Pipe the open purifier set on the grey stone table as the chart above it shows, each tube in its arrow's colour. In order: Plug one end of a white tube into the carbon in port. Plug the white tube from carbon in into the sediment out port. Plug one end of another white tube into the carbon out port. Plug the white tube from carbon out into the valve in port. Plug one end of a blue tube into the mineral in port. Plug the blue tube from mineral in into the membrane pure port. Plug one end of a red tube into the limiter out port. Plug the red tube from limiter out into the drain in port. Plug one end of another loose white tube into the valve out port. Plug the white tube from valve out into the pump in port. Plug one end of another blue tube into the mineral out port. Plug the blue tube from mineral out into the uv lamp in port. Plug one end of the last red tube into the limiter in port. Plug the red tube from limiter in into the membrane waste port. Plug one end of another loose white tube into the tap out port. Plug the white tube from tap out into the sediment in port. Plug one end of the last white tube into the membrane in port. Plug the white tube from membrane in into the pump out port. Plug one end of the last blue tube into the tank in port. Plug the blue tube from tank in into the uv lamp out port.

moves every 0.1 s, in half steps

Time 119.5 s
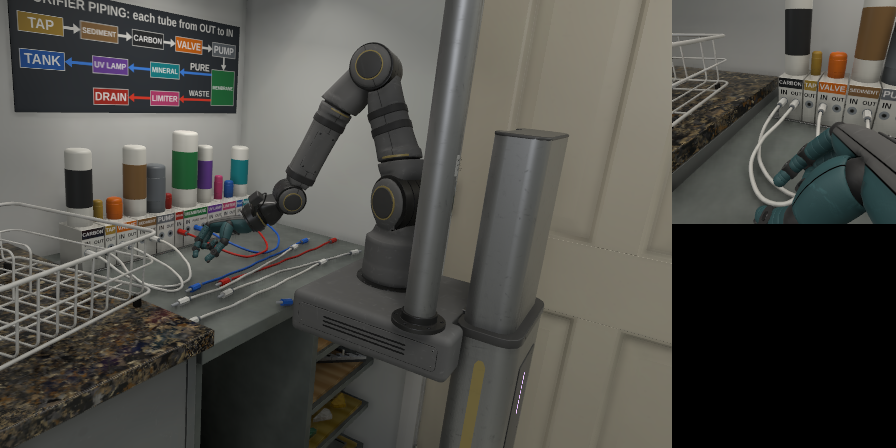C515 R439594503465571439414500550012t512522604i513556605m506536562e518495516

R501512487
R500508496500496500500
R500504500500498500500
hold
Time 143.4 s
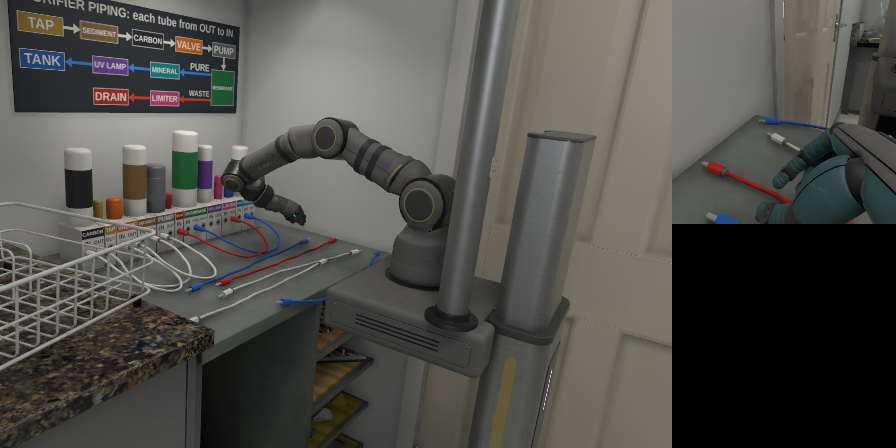C515 R482596596532571563589500455009t513524604i513554605m506536562e503532538

R516548536500496500500
R519556542500494500500
R519560542500492500500
R516556538
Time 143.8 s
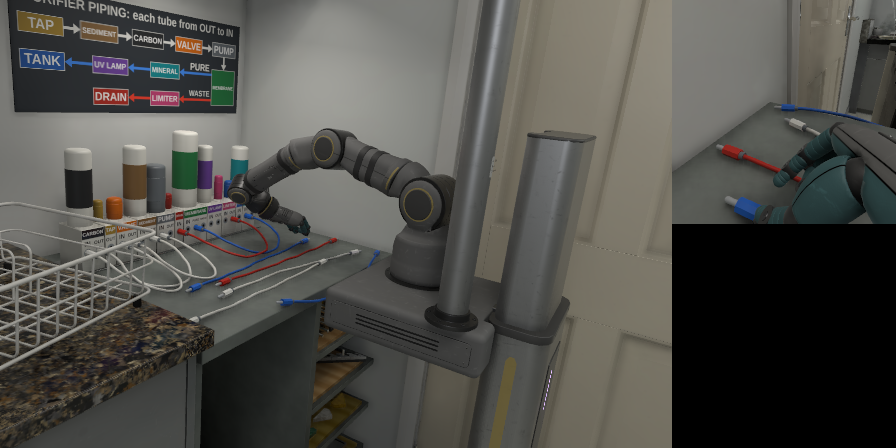C515 R485606603530571564590500457011t513522604i513556605m506536562e503538541

R513546529500496500500
R509534520
R505522510
R504514505
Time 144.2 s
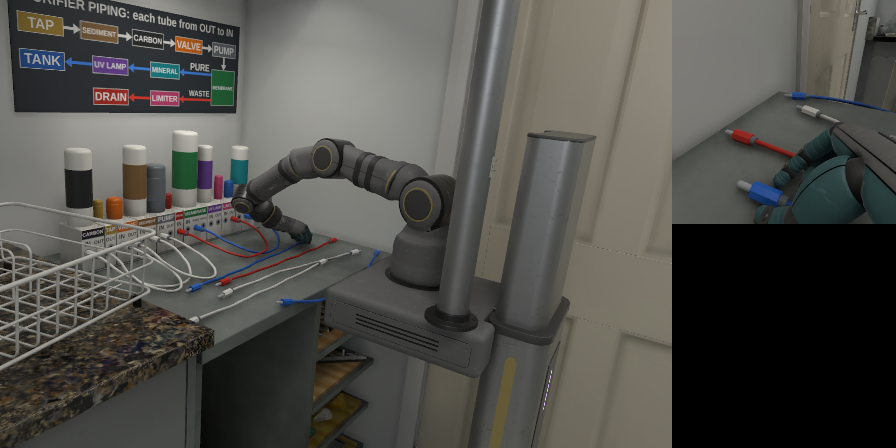C515 R487612606529571564591500458011t513522604i513556605m506536562e503543543

R502508504
hold
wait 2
R502504504t500504500i500495500
R502506504
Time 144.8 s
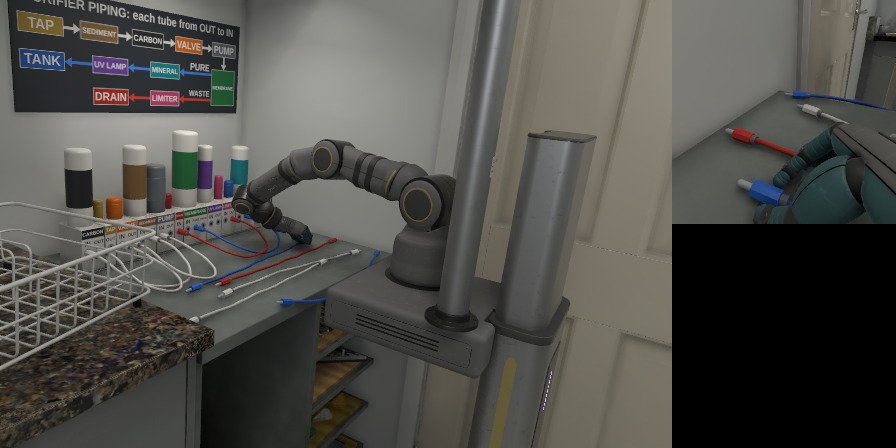C515 R487612606529571564591500459010t513523604i513555605m506536562e503544544

hold
Rt499504500i500494500
R498500503i500494500
R498494503t499503500i500493499
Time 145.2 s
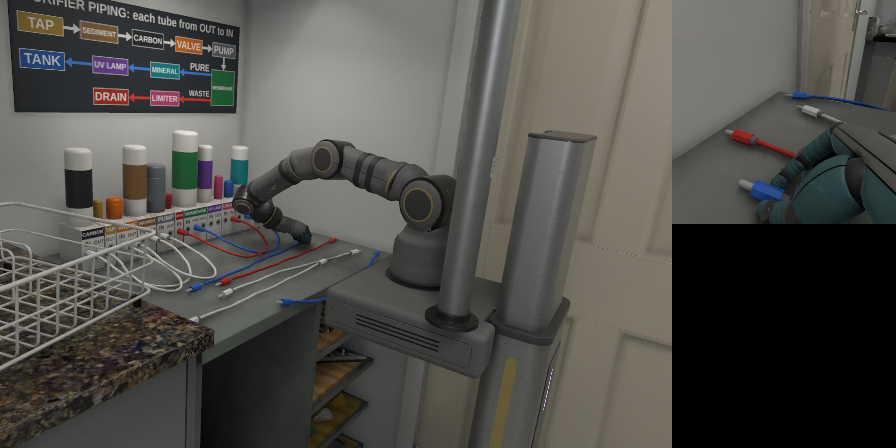C515 R487612606529571564591500458005t513527604i513552606m506536562e503544544

R498482503500496500500t500504499i501491498
R498466503499490502500t502518493i504480491m500500498
R494450506499478502500t503526489i505475488m500500497
R489440510498466503500t502519493i503483492
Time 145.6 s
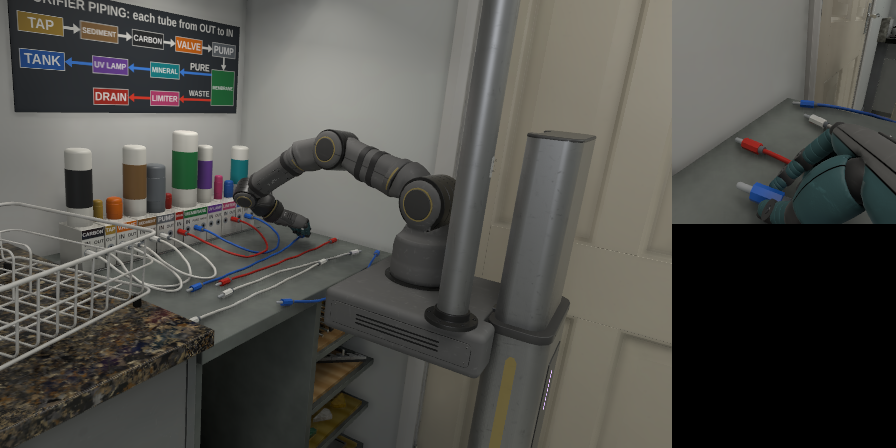C515 R486606607524571566594501466003t513527604i513548605m506536560e504538543

R478438517495452504500t502516494i503486494m500500497
R471438524495442504500m500500497
R462446531494436506500
R456454537494432506500
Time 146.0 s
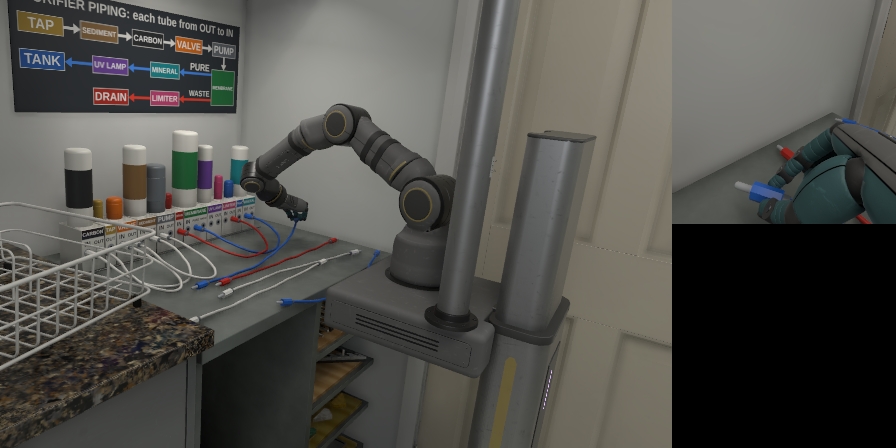C515 R481597611502573568600502495002t513528604i515549606m506537557e508524540

R452464541494430506500m500500497
R447474545494430506500t503517494i501483493
R444484545494430506500t504520492i502479490
R444494545494430506500t504523490i503476488m500501498
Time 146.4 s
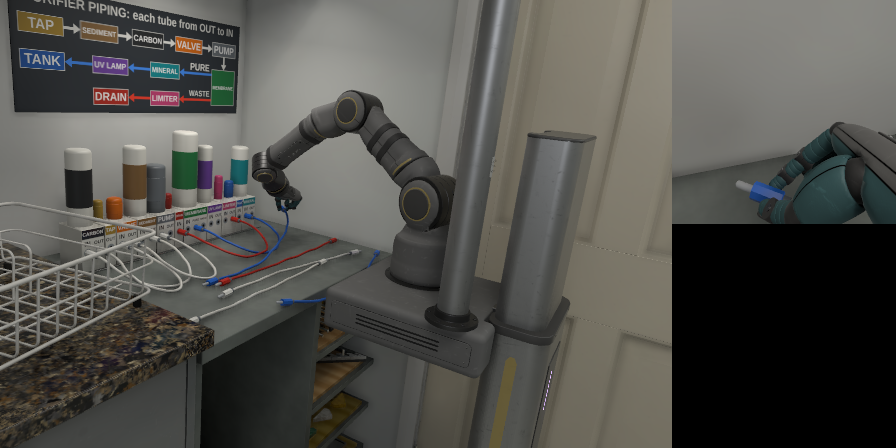C515 R469592619469576558591507540002t513528604i514549605m506537554e513517539

R444506545494430506500t505527488i505474486
R446518542496430507500t505530485i506471484
R452530536496434507500t505532483i507469481
R460536527496438507500
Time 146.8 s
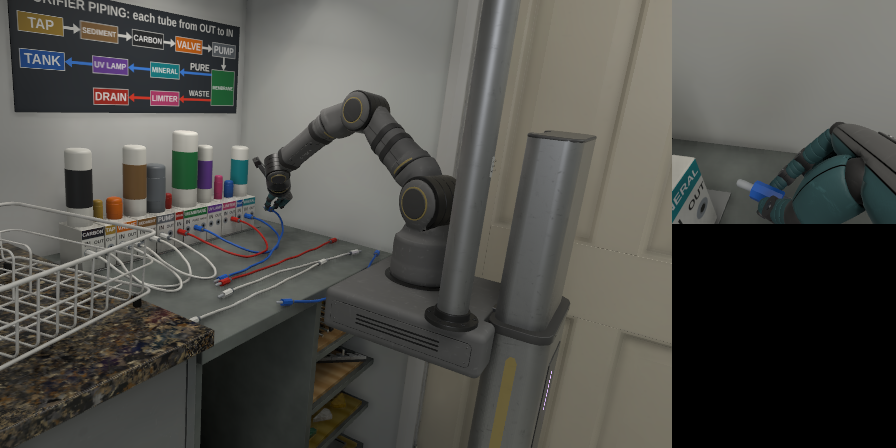C515 R460595625447576538568511573002t514529604i513549605m506538553e517517542

R470538519494450506500
R478534512495462504500
R488526509498478503500
R494518506499488502500t504529485i506471483
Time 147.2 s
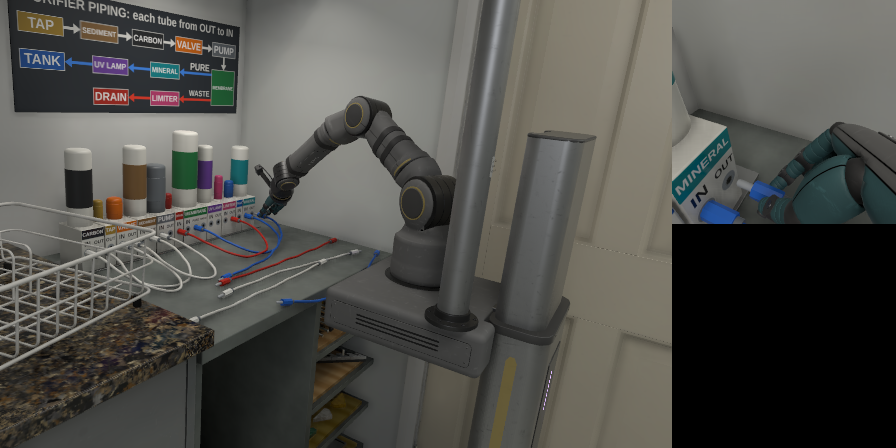C515 R456601627439575524550514585002t514529604i513549605m506538553e519520546

Rt503522490i505477489m500501499
Rt502515495i503484494
R499500502t502514495i503485494
hold
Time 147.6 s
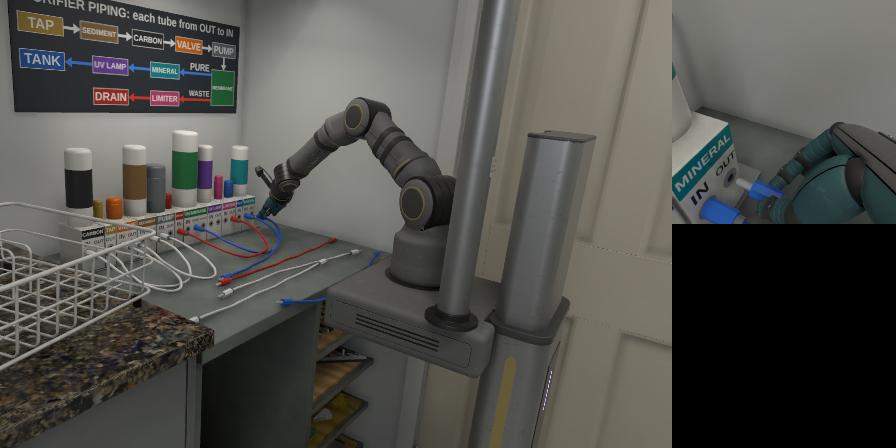C515 R455602627438575523549514586004t514528604i515549606m506539552e519520547

hold
hold
R497500501
R493500503500502500500
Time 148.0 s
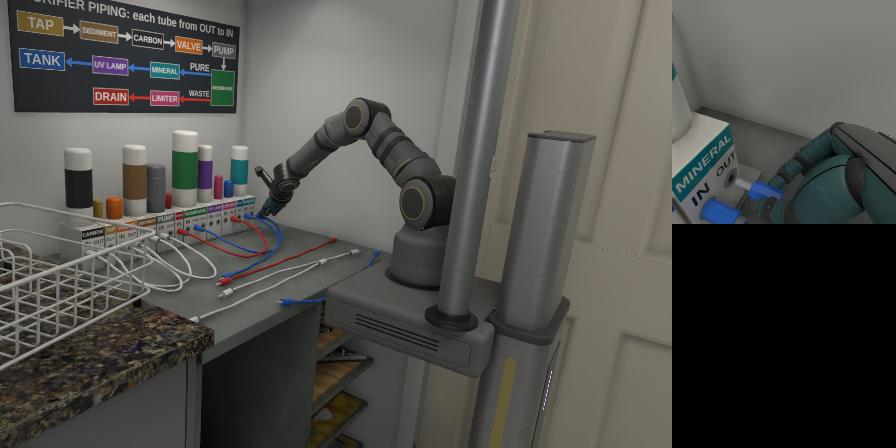C515 R455602627438575523549514586004t514528604i515549606m506539552e519521547

R490502505
R490500508
R491500506
R494500506
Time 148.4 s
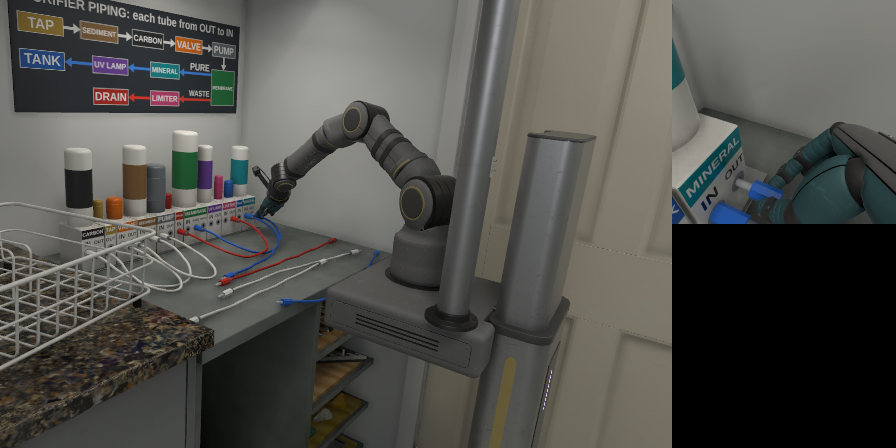C515 R453602628438575524550514585004t514528604i515549606m506539552e518522548

hold
hold
hold
R496498502
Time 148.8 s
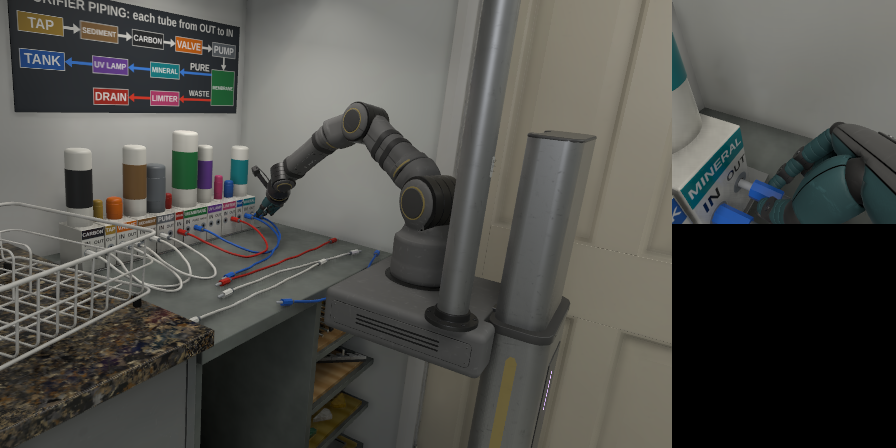C515 R453602628438575524550514585004t514528604i515549606m506539552e518523548

R492498505
R487498506
R481498507t503517494i502483493m500499501
R478498505501498503500t503521492i502480491
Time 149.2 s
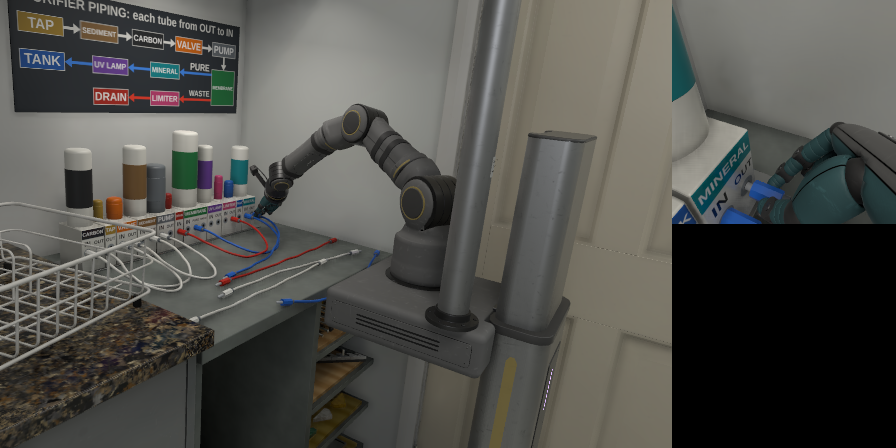C515 R452602629439575524550514585003t514528604i518549606m506538552e518524549

R477500502t504524490i502476488
R472498499t504526487i500473485
R469500497498498503500t506529485i504470483
R468502499t507532483i506468481
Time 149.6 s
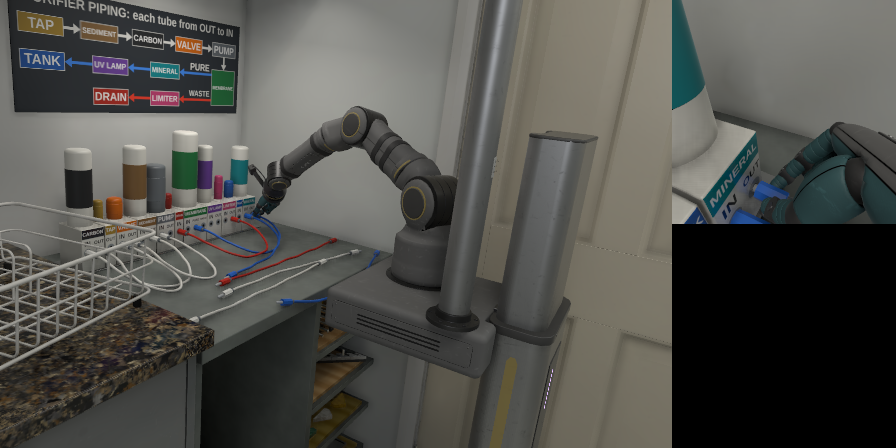C515 R450601630438575524550515585001t512530603i513550606m506538553e517526549

R466502498500496504500t505530484i507467480
R467504496
R465502495
hold
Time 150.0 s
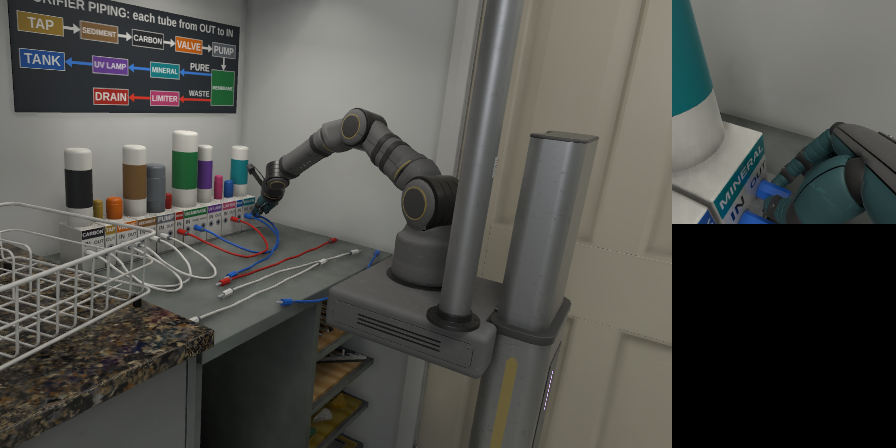C515 R449601630437574524550515585000t511532602i513552606m506538553e517527549

R468500495
R474502496
R482502498
R488504500500496500500
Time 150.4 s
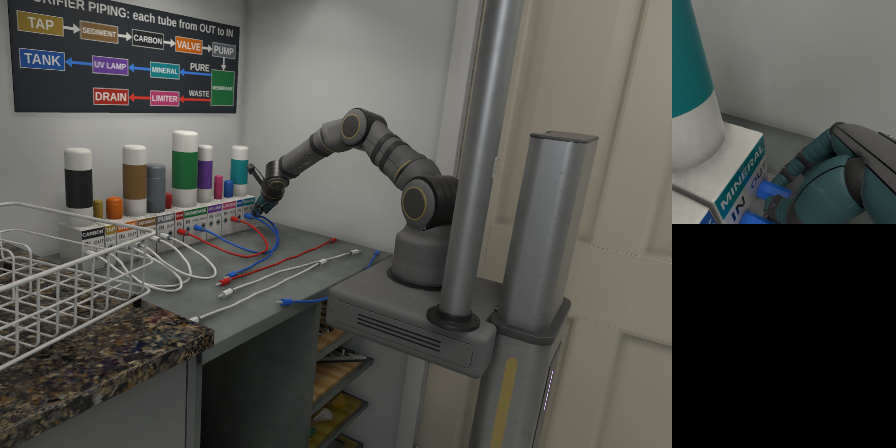C515 R449601630437574524550515585000t511532602i513552606m506538553e517527549

R494504501
R501504503501498498500
R504504505501500498500
R502504504
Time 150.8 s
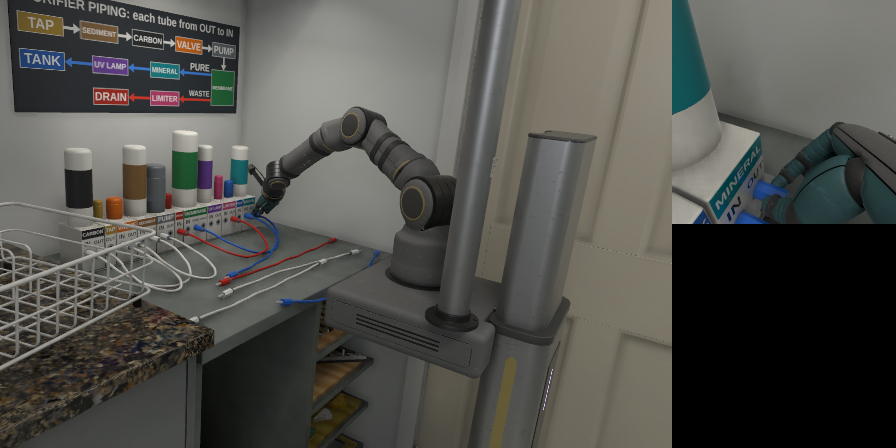C515 R450601630438575524550514585001t512531603i513550606m506538553e517526549

hold
R501504503
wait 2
Rt501516494i503482493
R502504501t500501500i500501500
Rt500499500
R502502501i500502500
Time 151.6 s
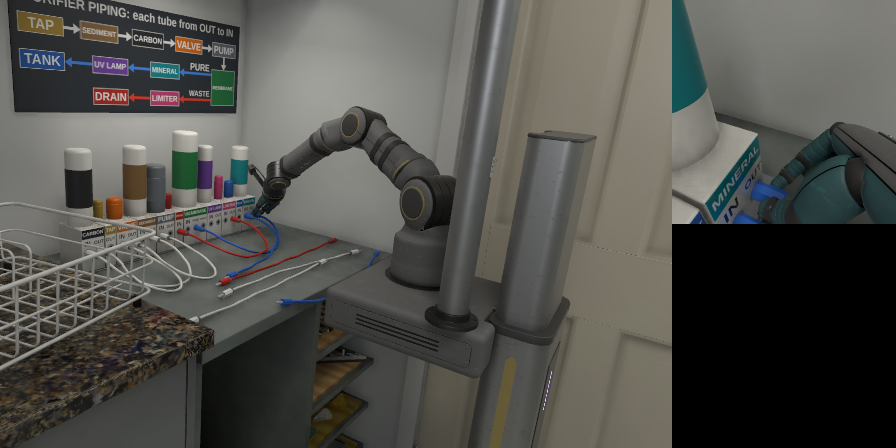C515 R450601630438575524550514585004t513528604i513551606m506538553e517526549

R503498502t500499500i500502500
R506490499t500498500i500503500
R512474491t500499499
R519460477t500499499
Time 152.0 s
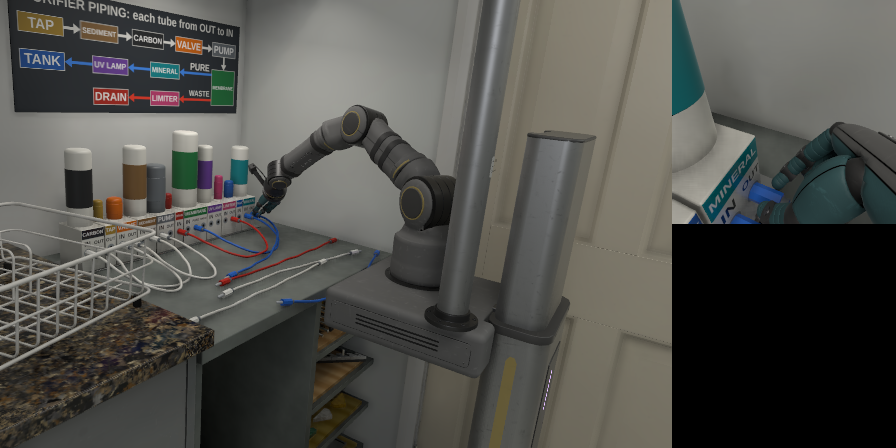C515 R451600630438575524550514585008t513526604i513554606m506538553e518524549

R523452451m500499503
R522454427t500499501m500500505e515426446
R518462403m500500505e512424435
R514470389502496501500i500499499m500500503
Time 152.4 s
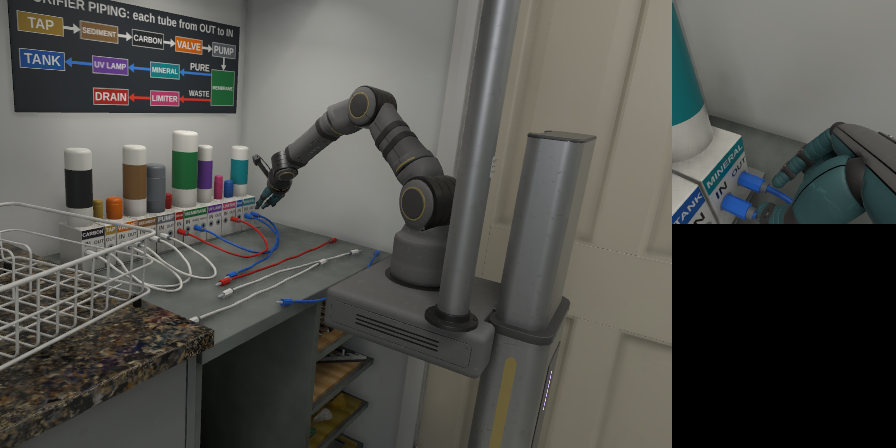C515 R454592619438575524550514585009t513525604i513555606m506537557e521512541

R514480382506484506500i500499500
R514488382512470512500m499500502
R512496392517458515500e543456468
R508502406520450517500e553474498
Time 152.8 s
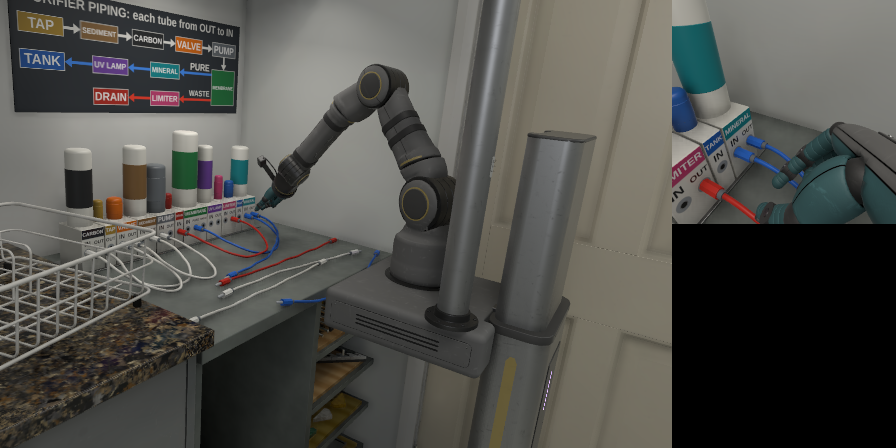C515 R457589599431570520537510592008t513525604i513554606m505537559e525502530

R504502418522446518500m500500502
R501502411526434518500
R500500397532422517500m500500502
R499502384531412510500
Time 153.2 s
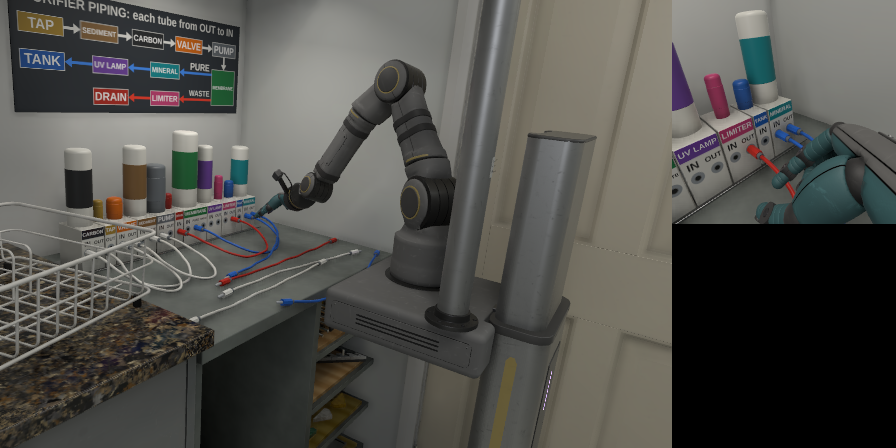C515 R457590583421561503501497600008t513525604i513554606m505537561e534500533

R497502379528408503500m500500501
R494504381522406495500
R494506388515406488500
R492510399507406481500
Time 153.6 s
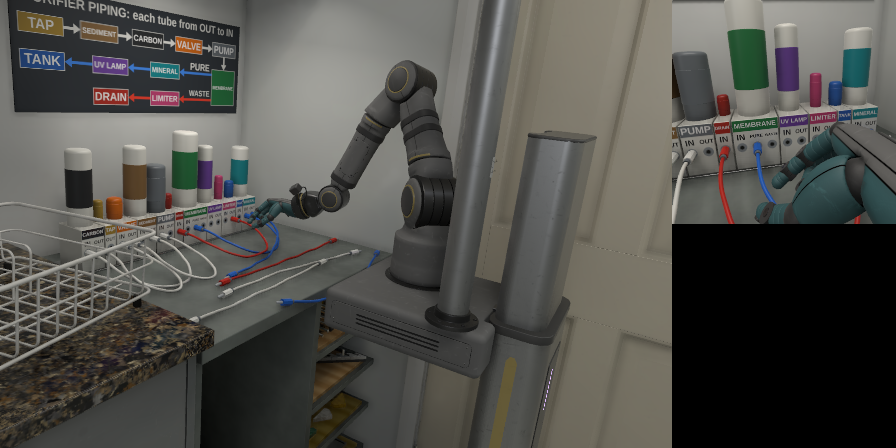C515 R457590561429563469449484585008t513525604i513554606m505537562e540500536

R492512410501408475500
R493514428495418474500
R493516446491432476500
R495516466493452481500
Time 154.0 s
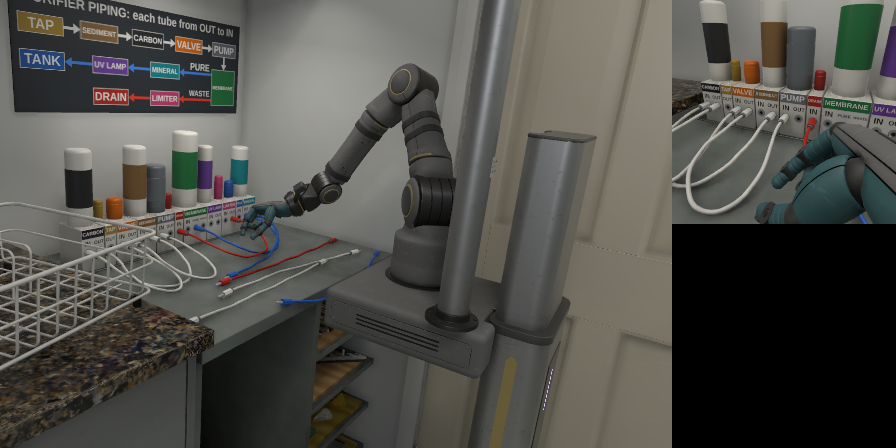C515 R456593545461570440413495550008t513525604i513554606m505537562e541502539

R497516482496470488500
R500512493
hold
hold
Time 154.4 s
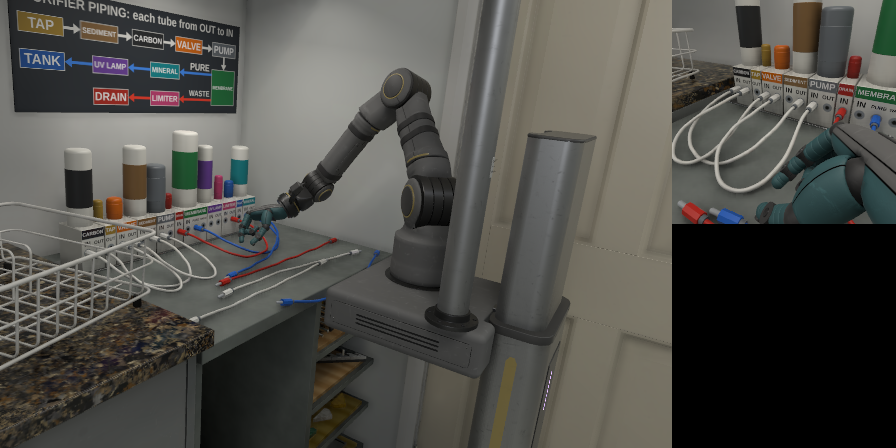C515 R457595543473571435407500538008t513525604i513554606m505537562e538504541

hold
R494514491500504500500t500498500i500502499
R487530480499508502500
R479548466499512502500
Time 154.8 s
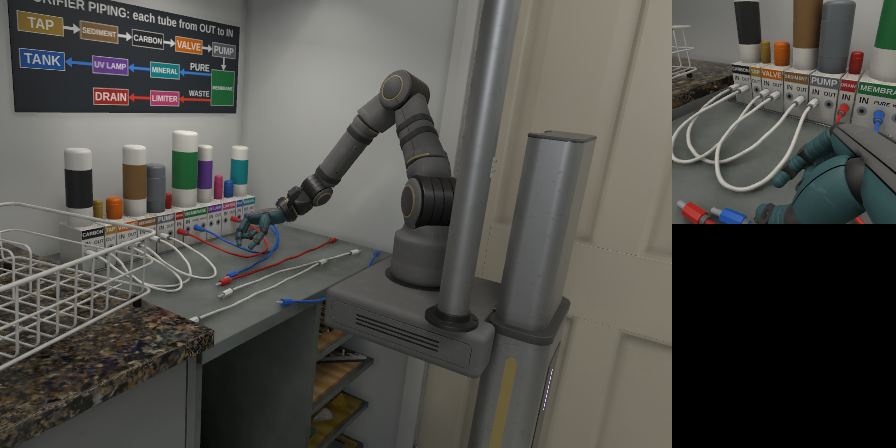C515 R455598541471571435408500540010t513523604i513555605m505537562e537505542

R476558459499514502500
R477560458500514500500
R479554461500514500500
R486538470
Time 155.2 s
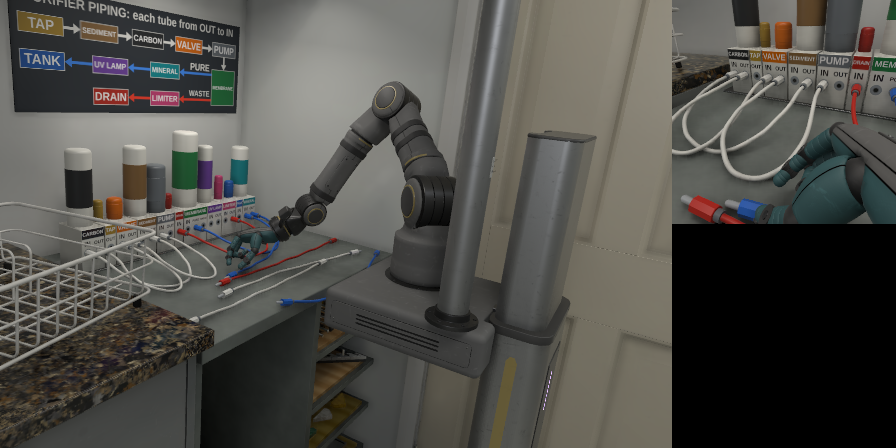C515 R451608534466570437412500548011t513523604i513556605m505537562e535511548

R490522482
R491508495
R489502503
R485500505
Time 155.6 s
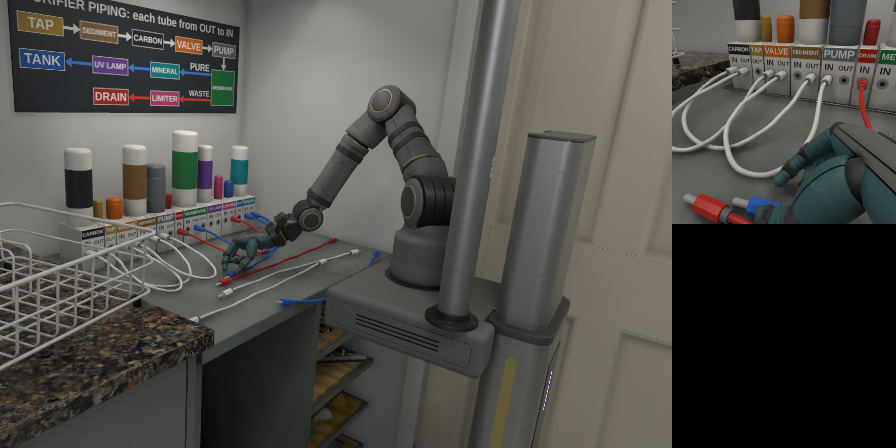C515 R449610532465570438413500549011t513523604i513556605m505537562e532514549

R484500507
R487500506
R492500505
R498504503t499500500
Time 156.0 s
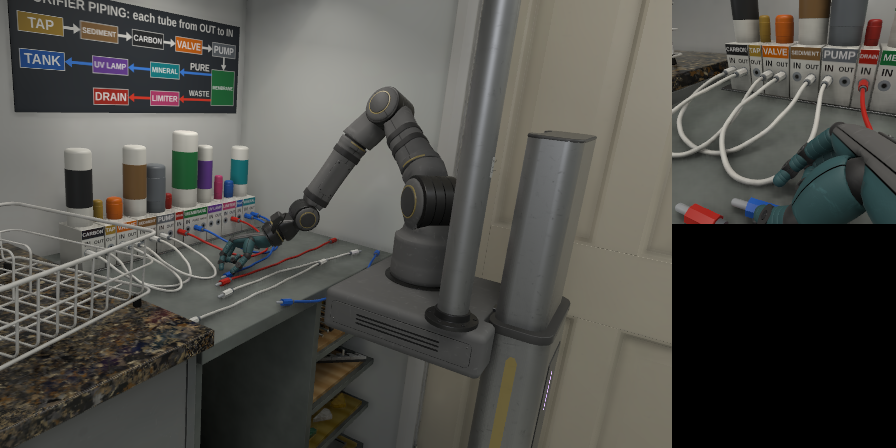C515 R447610533465570438413500549012t513522604i513556605m505537562e531515549

R503510499
R503514499
R503514499
R500510500
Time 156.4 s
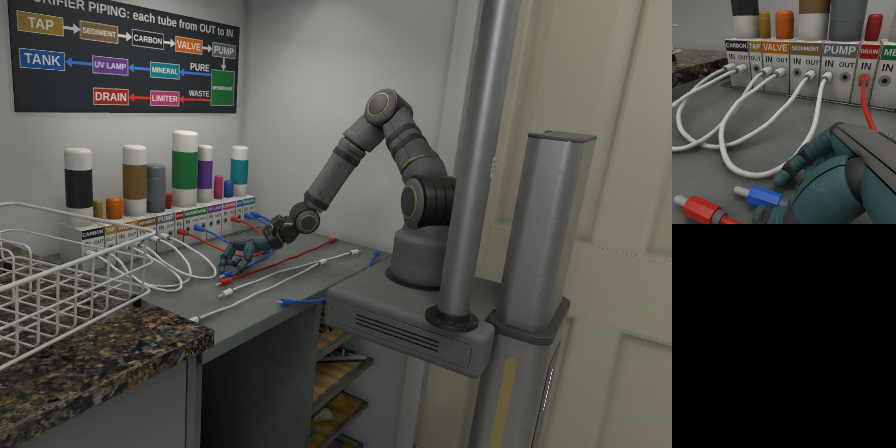C515 R448612533465570438413500549012t513522604i513556605m505537562e531516550

hold
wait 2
R498504499t499505500i500497500
hold
hold
